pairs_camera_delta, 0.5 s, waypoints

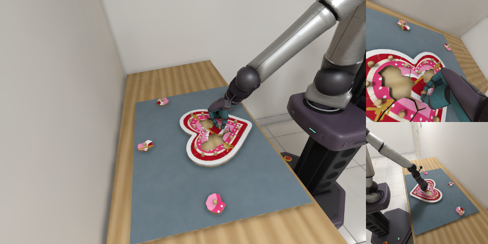R 149 13 761, 21 78 59, -79 -22 58, 1, tips 15 34 124, 16 57 126, 7 44 65, -10 42 57, -22 41 52. Base. Camera 561, -11 -76 -64

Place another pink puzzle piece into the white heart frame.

position x=+5 y=+6 z=+1 rotation rx=+3.2 ry=-3.4 rz=+3.3 grip=-1 thumb thumb_x=+2 thumb_y=+9 thumb_z=-3 index index_x=+1 index_y=-9 index_z=-3 middle middle_x=+0 middle_y=+0 middle_z=+1 ring ring_x=+0 ring_y=-1 ring_z=+0 little little_x=+1 little_y=-1 little_z=+1 | base forward=+0 left=+0 turn_left=+0.0
